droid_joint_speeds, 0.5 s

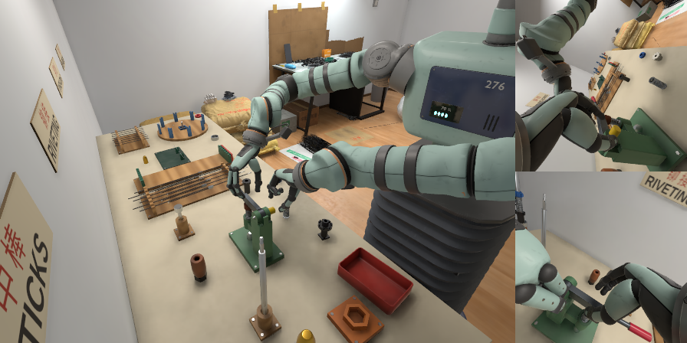R joints 37 67 -31 113 73 -69 79, 518 -256 179, 3 34 -94, 100 -9 0, 31, tips 13 17 104, 18 61 106, 4 61 105. L joints 95 19 -91 77 100 -23 -18, 487 -188 174, 28 -23 -93, 10 97 -21, 19, tips 13 -17 104, 13 -61 105, 5 -36 62. Torso joints 255. Camera 806 206 578, -48 -70 -53, -81 58 -4

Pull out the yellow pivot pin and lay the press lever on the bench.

[-0.06, -0.05, -0.02, -0.05, -0.08, 0.08, -0.07, 0.77, 0.000, 0.010, -0.001, 0.000, -0.018, 0.000, 0.000, -0.013, 0.001, -0.11, -0.08, 0.05, -0.15, 0.05, -0.03, -0.16, 0.86, 0.000, -0.011, 0.000, 0.000, 0.010, -0.001, 0.000, 0.000, 0.000, 0.000]
